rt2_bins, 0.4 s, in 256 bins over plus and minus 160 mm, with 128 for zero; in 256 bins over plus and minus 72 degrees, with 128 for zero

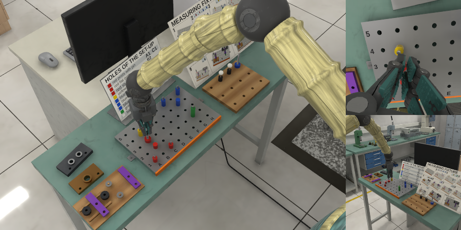R 843 -68 89, 1 1 -100, -31 -95 -1, 6. Camera 136 357 1212, 48 -38 -79, -64 -77 -3

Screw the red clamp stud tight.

0 122 122 128 128 129 37 255
